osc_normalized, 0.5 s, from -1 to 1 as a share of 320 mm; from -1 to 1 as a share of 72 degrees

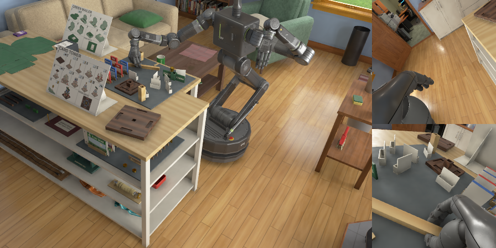R 584 -346 25, -19 24 -95, 79 61 0, 15, tips 15 31 124, 23 61 125, 7 62 125, -9 40 58, -21 40 53. L 277 429 293, 0 0 -100, -86 -50 0, 96, tips 15 12 123, 21 -106 124, 4 -106 125, -13 -107 122, -28 -104 102. Base. Camera 1837 1467 1183, -56 -57 -60, -75 66 7

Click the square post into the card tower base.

[-0.001, -0.001, 0.169, 0.000, 0.000, 0.000, 0.98, 0.000, -0.009, 0.005, 0.000, 0.005, 0.000, -0.001, 0.007, 0.003, -0.002, 0.008, -0.006, -0.001, 0.004, -0.004, 0.000, 0.000, 0.000, 0.000, 0.000, 0.000, -1.00, 0.000, 0.000, 0.000, 0.000, 0.000, 0.000, 0.000, 0.000, 0.000, 0.000, 0.000, 0.000, 0.000, 0.000, 0.000, 0.000, 0.000, 0.000]
